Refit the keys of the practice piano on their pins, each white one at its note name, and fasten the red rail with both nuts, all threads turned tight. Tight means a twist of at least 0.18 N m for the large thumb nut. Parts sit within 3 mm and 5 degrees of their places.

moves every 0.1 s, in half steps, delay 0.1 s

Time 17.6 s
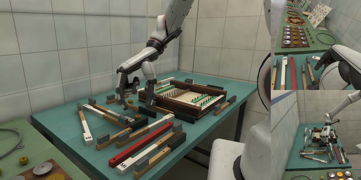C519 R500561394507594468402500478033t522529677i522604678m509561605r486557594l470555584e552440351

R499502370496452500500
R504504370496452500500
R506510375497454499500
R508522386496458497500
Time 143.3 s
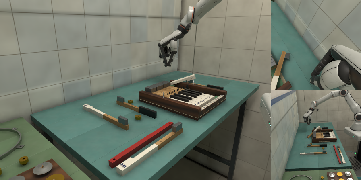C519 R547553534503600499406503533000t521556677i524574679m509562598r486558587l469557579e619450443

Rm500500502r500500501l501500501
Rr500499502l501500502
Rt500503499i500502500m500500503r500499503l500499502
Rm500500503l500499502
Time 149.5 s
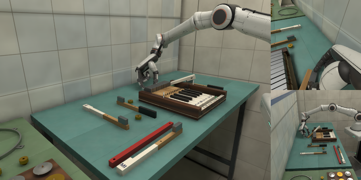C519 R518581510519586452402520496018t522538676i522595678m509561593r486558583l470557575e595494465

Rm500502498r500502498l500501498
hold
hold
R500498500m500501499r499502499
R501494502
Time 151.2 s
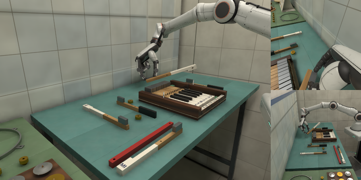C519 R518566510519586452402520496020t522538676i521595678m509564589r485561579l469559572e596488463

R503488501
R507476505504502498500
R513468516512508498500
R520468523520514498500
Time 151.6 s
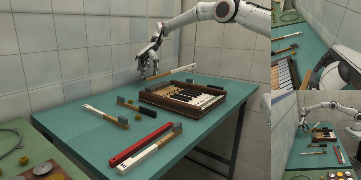C519 R519565510519586452402520496020t522538676i521595678m509564589r485561579l469559572e596486463

R525478529527518499500
R528492535532520496500
R528498537535520492500
R527498536536520491500
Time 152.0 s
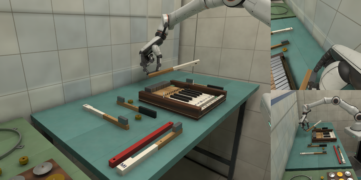C519 R524560518516593466403521513020t522538676i521595678m509564589r485561579l469559572e602471456

R526498534538518490500
R526498534539518488500
R525500537541518487500
R524500535541516484500
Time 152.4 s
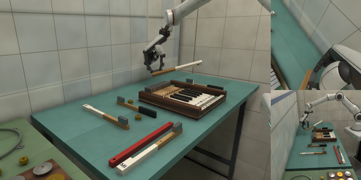C519 R530560527520597489409522534020t522538676i521595678m509564589r485561579l469559572e605459448

R523502533543516483500t499508498
R520502532543516483500
R517502532539514483500
R515502528537510484500
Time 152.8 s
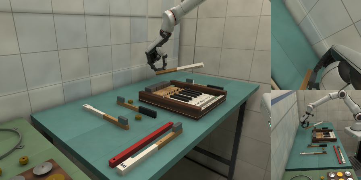C519 R535560535529595511416520550020t522538676i521595678m509564589r485561579l469559572e606454440

R515502526535510485500
R512504525532512484500
R512506525532512484500
R514506529534512483500
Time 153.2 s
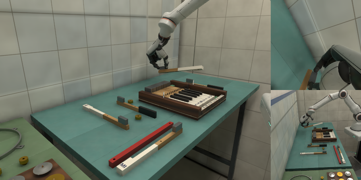C519 R540560543541586530423514563020t521538676i521595678m509564589r485561579l469559572e603453438

R517508532538514481500
R518520536539516480500
R517536539539518479500
R515548535535516481500
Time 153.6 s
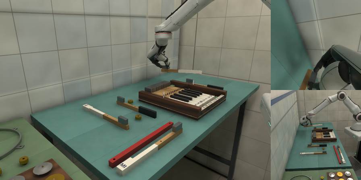C519 R544561550554572544432506573020t521538676i521595678m509564589r485561579l469559572e597458439

R511554524528512485500
R506548515519508489500
R501534506
R501518502
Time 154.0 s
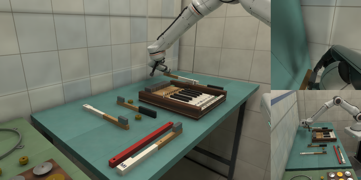C519 R548570557567555550441497581020t521538676i521595678m509564589r485561579l469559572e587471444

hold
hold
R502502499
hold
hold
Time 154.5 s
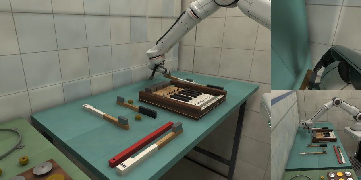C519 R548573558568552551442496581020t521538676i521595678m509564589r485561579l469559572e586473445

R502510499501500497500
R502518499
R499522498501498497500
R500518500503498496500
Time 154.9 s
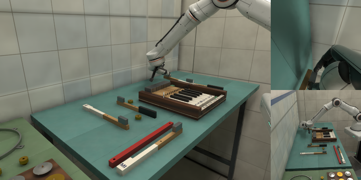C519 R548575558569551552442496581020t521538676i521595678m509564589r485561579l469559572e586475446

R502514499
hold
hold
hold
R502502499
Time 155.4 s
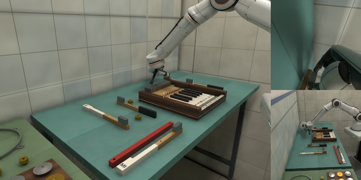C519 R548577558569550553441497581020t521538676i521595678m509564589r485561579l469559572e585477446

R502504499
R502508499
R502508499
R502508499
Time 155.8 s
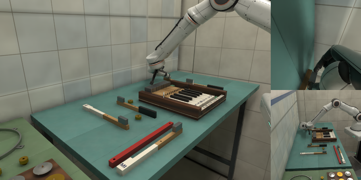C519 R548578558569550553441497581020t521538676i521595678m509564589r485561579l469559572e584477446

R501508497
R499510498
hold
R502500499
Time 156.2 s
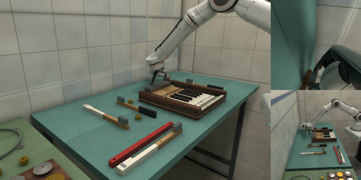C519 R548580558569550553441496581020t520538676i521595678m509564589r485561579l469559572e584478447

Rt502509499
hold
hold
hold
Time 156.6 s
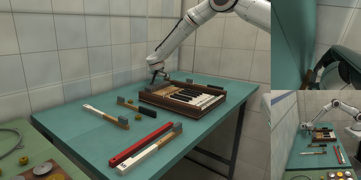C519 R548579558569550553441497581020t521538677i521595678m509564589r485561579l469559572e584478447

hold
Rt501507498i501492498
Rt500503499i500497499
Rt500499500i500501500l500500501
Rt500499500l500500501
Rt500498500i500502500l501500500
Rt500498500i500502500l501500500
Rt500496500i500504500m500500501r500499500
Rt500491500i500509500m500499507r500500504l500500504
Rt500491500i500509500m500499508r500497508l501498504
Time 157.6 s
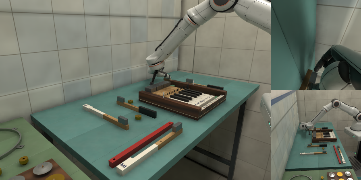C519 R548579558569550553441497581024t521535677i521598678m509564589r485561579l469559572e584478447

Ri500506500m499500508r500498505l501497508
Rt501497500m499500508r500498508l501499505
Rm500499507r500499507l500500504
Rm500499506l501500502
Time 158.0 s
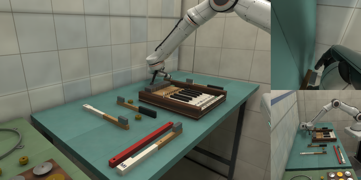C519 R548579558569550553441497581037t521526677i521607678m509563598r485559586l469556579e584478447

R502496499m500500502l501500502
R502488499m500500501r500500501l501500502
R502474499m500500501l500500502
R500462500
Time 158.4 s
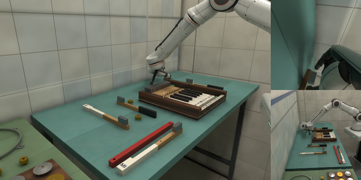C519 R548578558569550553441497581038t522526677i521607678m509562605r485558593l469557583e584477446

R500464500l501499501
R502476499l501499501
hold
R500498500
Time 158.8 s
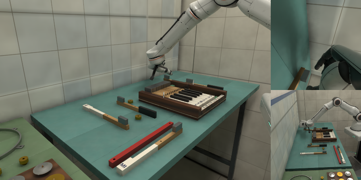C519 R548572558569550553441497581038t522526677i521607678m509562605r486558593l470556584e586473445

hold
R502500499
Rt500499500i500501500
R502500499498500501500t500496500i500504500
R501500502496500505500
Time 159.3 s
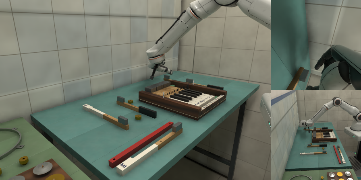C519 R548571558569550553441497581038t522526677i521608678m509562605r486557593l470556584e586473445

R504498503485502510500
R506494503475504516500
R507492508468504525500
R509494509464506529500
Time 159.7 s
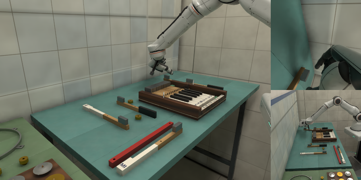C519 R548571558566560546442501582043t522522677i521611678m509562606r486557593l470556584e589470445

R510492510464508534500
R509492509465508535500
R509492509466508537500
R512494509469508540500
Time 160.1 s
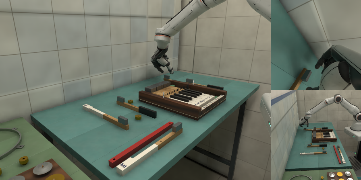C519 R549571559554580527445509583043t522522677i521611678m509562606r486557593l470556584e597466448

R512496509472508541500
R513498507473510542500
R513498507476510543500
R516498507480508543500
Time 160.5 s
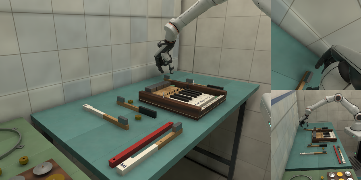C519 R550570560527596503447512584043t522522677i521611678m509562606r486557593l470556584e606464453

R515502506482508542500
R514502504484506541500
R513502502487506542500
R513504502487506539500
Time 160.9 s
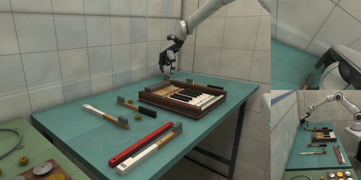C519 R551570561501600491448508585043t522522677i521611678m509562606r486557593l470556584e614463456

R513506502489504534500
R509510500492502527500
R504510500497502515500
hold
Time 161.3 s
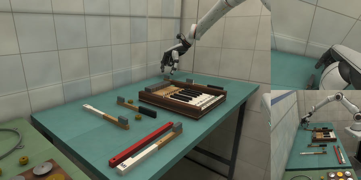C519 R552570561473595483449501586043t522522677i521611678m509562606r486557593l470556584e620464459

R500504496499500503500
R501504497
hold
hold
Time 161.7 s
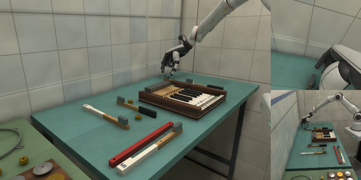C519 R552571561470594483449500586043t522522677i521611678m509562606r486557593l470556584e621464460

R499506498t500506500i500495500
R498514496t500507500
R500524496i500495500
R501526497t500505500i500495500
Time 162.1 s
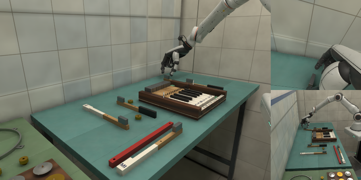C519 R552573561470594483449500586037t522526677i521608678m509562606r486557593l470556584e620465460

R500520500i500495500
R500512500t500504500i500495500
R502506499t500504500i500494500
Rt500504500i500495500
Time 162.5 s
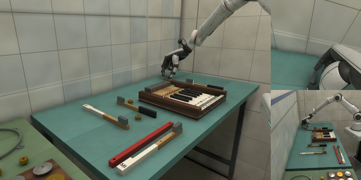C519 R552577561470594483449500586030t522531677i522603678m509562606r486557593l470556584e620467462

Rt500504500i500494500
Rt500504500i500494500
Rt500504500i500494500
Rt499500500i499499500
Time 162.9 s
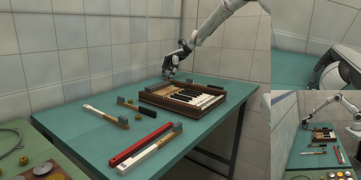C519 R552577561470594483449500586022t522536677i522596678m509562606r486557593l470556584e620467462

Rt500503499i500496499m500500499r500500499l500500499
R499502498t500505499i500494498m500499495r500500496l501500496
hold
Rt500507499i500493499m500500495r500500496l501501496
R502500499i501494499m500500495r500500496l501501496
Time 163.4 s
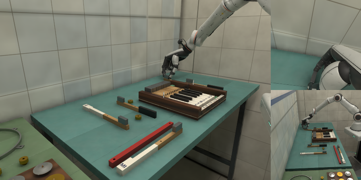C519 R552577561470594483449500586020t521536677i521594678m509561602r486557590l470556581e620467462

R502490499r500501496
R501476497t501506499m500500496r500501496l500501497
R498450488500498500500m500501496r500501497l500501498
R496428472499496498500
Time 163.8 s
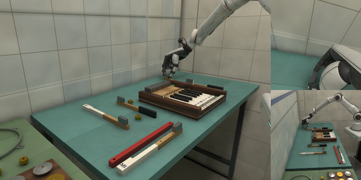C519 R552575561470594483449500586020t521536677i522594678m509562596r486558586l470557577e620465461

R491414443499492498500m500501498r500502498l500501499
R488418413497488499500
R487440393496486497500
R484464381494484497500
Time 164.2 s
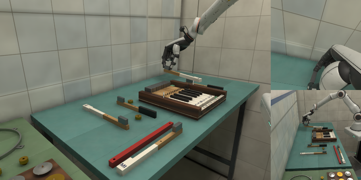C519 R550558549471594482445500583021t521536677i522594678m509563593r486559583l469558575e622454450

R482486377494482497500
R484498376495482498500
R485510378495482498500
R487518386494482497500
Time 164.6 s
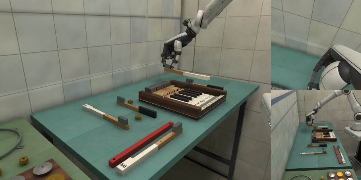C519 R546553523475594477436502577021t521536677i522593678m509563593r486560583l469559575e624443434

R489532410496486497500
R494540439496490497500
R497536465
R500520488
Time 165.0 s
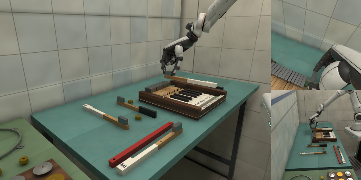C519 R544559503479594474429504570021t521536677i522593678m509563593r486560583l469559575e625440427

R501510497
R502504499498500501500
hold
hold
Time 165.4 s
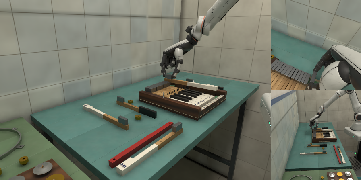C519 R544561502479594472428505570021t521536677i522593678m509563593r486560583l469559575e624440428

R498504496
R494506494
R497506495499500498500
R499506498
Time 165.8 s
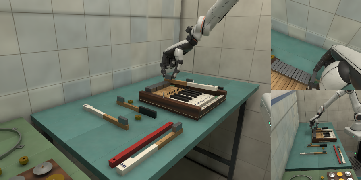C519 R543562501479594472428505570021t521536677i522593678m509563593r486560583l469559575e624440428

R500508500
R500514500
R502514499
R502512499
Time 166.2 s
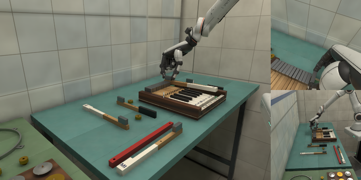C519 R543564501480594472428506570021t521536677i522593678m509563593r486560583l469559575e623441429

R502508499
hold
hold
R500500500
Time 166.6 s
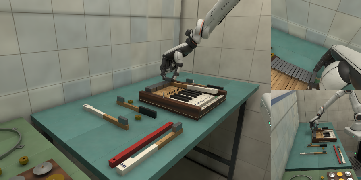C519 R544565501480594472428506570021t521536677i522593678m509563593r486560583l469559575e623441429

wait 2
R500502500500502500500
R500502500499502498500
hold
R500502500
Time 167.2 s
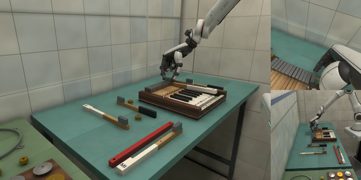C519 R543565501480594472429506570021t521536677i522593678m509563593r486560583l469559575e623441429

R500506500
R502512499
R502516499
R502518499
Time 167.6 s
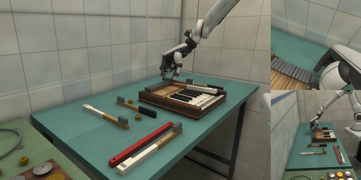C519 R543566501480594472429506570021t521536677i522593678m509563593r486560583l469559575e622442430

R502514499501502502500
R504508498503502505500
R503504496505500504500
R503502496504500503500
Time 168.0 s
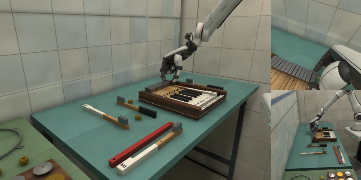C519 R544569501479594473429505571021t521536677i522593678m509563593r486560583l469559575e622442431

hold
hold
R500502500
hold
Rt501505499i500496499
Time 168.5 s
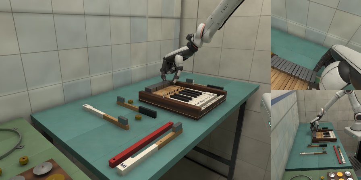C519 R544569501477594474429503571021t521536677i522593678m509563593r486560583l469559575e622442430

Rt500502500i500499500
R500500500t500499500i500501500
Rt500499500i500501500
Rt500498500i500502500
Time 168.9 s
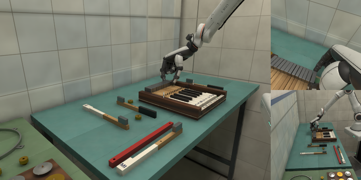C519 R544569501477594474429503571023t521535677i522595678m509563593r486560583l469559575e622442431

R502500499t500498500i500503500
Rt500495500i500506500m500500502r500499502l500499501
Rt501490500i500511500m500499507r500498506l500499502
Ri500510500m500500508r500498507
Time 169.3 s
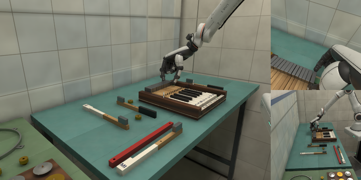C519 R544569501477594474429503571029t521531677i522600678m509563594r486559584l469558576e623442430

R499502498t500502500i499499500m500499508r500499506l501497505
R495492496t500500499i500501500m499500505l501498505
R488480491t500495500i500505500m499499504r500500503l501498504
R467468477499498503500t500493500r500500503l501500503
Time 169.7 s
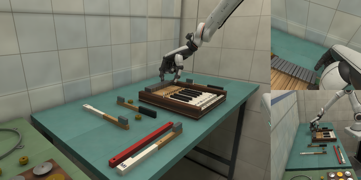C519 R543568500477594474429503571035t522528677i522605679m509562604r486557591l470555581e623441430

R439460460m500500501
R417468445497498504500l500501502
R401486433497498504500
R397502429497498504500l500500501
